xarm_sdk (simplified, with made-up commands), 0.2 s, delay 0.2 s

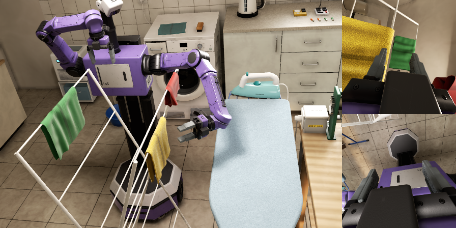R 283 31 1279, 0 0 -100, 0 -100 0, 94. L 598 451 1077, 63 -78 5, 5 10 99, 50. Camera 1804 747 2028, -80 -22 -56, -18 98 -12
right.set_servo_cartesian([283.4, 30.7, 1279.3, -179.9, -0.1, -0.1])
right.set_gripper_position(850)
left.set_servo_cartesian([597.6, 450.6, 1076.9, 87.0, 5.7, 38.5])
left.set_gripper_position(452)

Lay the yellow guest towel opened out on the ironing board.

right.set_servo_cartesian([283.6, 30.5, 1279.3, -179.9, -0.1, 0.0])
left.set_servo_cartesian([614.2, 415.1, 1050.7, 62.6, 24.0, 48.6])
